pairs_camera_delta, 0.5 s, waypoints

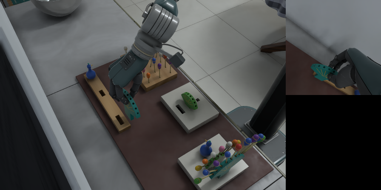R -43 5 724, -1 62 78, -85 41 -34, 7, tips 15 35 124, 24 56 125, 6 57 125, -10 40 60, -21 40 54. Base. Camera 1585, 0 -62 -79

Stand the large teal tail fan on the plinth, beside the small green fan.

position x=+115 y=-22 z=+4 rotation rx=+0.1 ry=+0.2 rz=-0.1 grip=-7 thumb thumb_x=+2 thumb_y=+21 thumb_z=-7 index index_x=-3 index_y=-11 index_z=-5 middle middle_x=-1 middle_y=-9 middle_z=-5 ring ring_x=+0 ring_y=+1 ring_z=-3 little little_x=-1 little_y=+1 little_z=-3 | base forward=+0 left=+0 turn_left=+0.0
